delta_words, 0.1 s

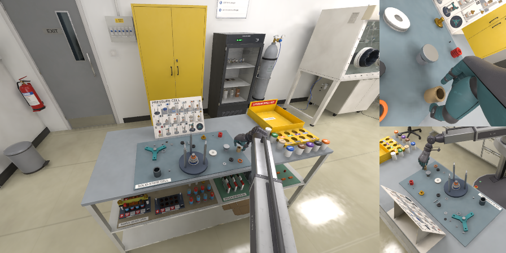R 348 711 771, 15 98 11, -58 0 81, 24, tips 15 18 122, 16 78 123, 7 36 87, -8 31 78, -18 32 70. Base. Camera 757, 0 57 82, 100 0 0

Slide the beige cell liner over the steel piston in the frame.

R down 5 close 1t500498500i500499500m500500500r500500499l500500499
